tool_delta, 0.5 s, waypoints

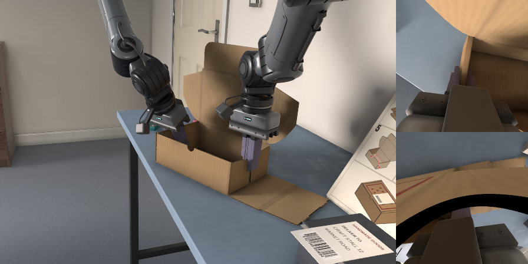R 130 328 740, 0 100 0, 73 0 -68, 2. L -29 349 898, 33 87 35, 74 -1 -67, 15. Base. Camera 382, 2 33 94, 100 -5 0

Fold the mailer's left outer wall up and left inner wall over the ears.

R499502503500500500498 L494502511501500500497 B500500500
